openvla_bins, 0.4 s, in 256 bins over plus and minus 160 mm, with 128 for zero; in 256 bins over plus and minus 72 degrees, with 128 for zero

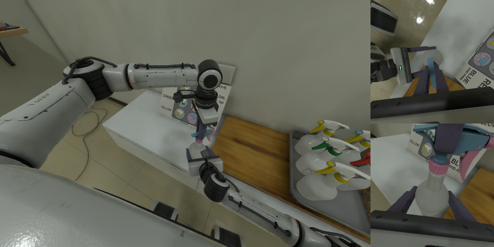R 61 134 625, -13 -23 96, 99 -12 10, 88. L 62 45 517, 0 67 75, -23 -73 65, 15. Base. Camera 999, 0 -67 -74

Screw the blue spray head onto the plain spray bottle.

128 128 128 128 128 128 213 128 128 128 128 128 128 0 128 128 128
